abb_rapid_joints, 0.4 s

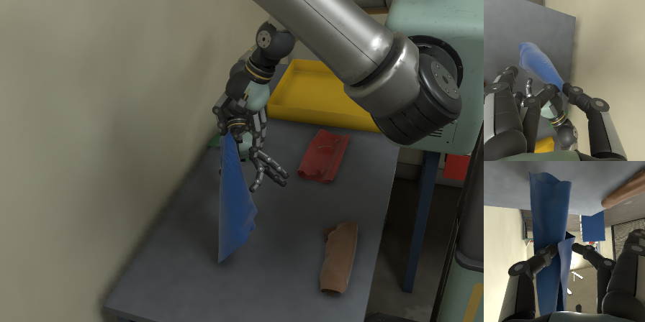R joints 72 30 -105 88 -31 36 -51, 441 57 184, -36 79 -49, -91 -42 -1, 22, tips 0 -20 145, 23 99 132, 0 19 146, -23 102 129. L joints 135 11 -118 135 -69 1 29, 450 101 379, 45 17 -88, 89 0 46, 0, tips 0 5 144, 23 -78 145, 0 -7 148, -23 -78 145. Torso joints 872. Base. Camera 60 932 998, 32 -73 -61, -94 -35 -7
T_ROB_R: MoveAbsJ [72.3,30.5,-104.9,88.1,-30.5,36.0,-51.3], vmax, fine, tool0;
T_ROB_R: g_MoveTo 21.9;
T_ROB_R: Set_thumb [0.0,-20.3,144.7];
T_ROB_R: Set_index [23.0,99.1,132.3];
T_ROB_R: Set_middle [0.0,19.3,146.2];
T_ROB_R: Set_ring [-23.0,102.4,128.7];
T_ROB_L: MoveAbsJ [135.2,10.6,-118.2,134.7,-68.9,0.8,28.7], vmax, fine, tool0;
T_ROB_L: g_MoveTo 0.0;
T_ROB_L: Set_thumb [0.0,4.8,144.0];
T_ROB_L: Set_index [23.0,-77.6,145.1];
T_ROB_L: Set_middle [0.0,-7.3,148.2];
T_ROB_L: Set_ring [-23.0,-77.7,144.8];
Set_torso [871.5];
Set_base [0.0,0.0,0.0];

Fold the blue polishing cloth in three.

T_ROB_R: MoveAbsJ [72.3,29.9,-104.9,87.2,-30.6,36.4,-51.4], vmax, fine, tool0;
T_ROB_R: g_MoveTo 10.1;
T_ROB_R: Set_thumb [0.0,-14.0,144.7];
T_ROB_R: Set_index [23.0,102.2,129.3];
T_ROB_R: Set_middle [0.0,12.9,146.2];
T_ROB_R: Set_ring [-23.0,102.5,128.6];
T_ROB_L: g_MoveTo 0.1;
T_ROB_L: Set_thumb [0.0,-13.2,134.1];
T_ROB_L: Set_index [23.0,-77.7,145.0];
T_ROB_L: Set_middle [0.0,25.8,128.6];
T_ROB_L: Set_ring [-23.0,-78.1,144.7];
Set_base [0.1,0.2,0.0];
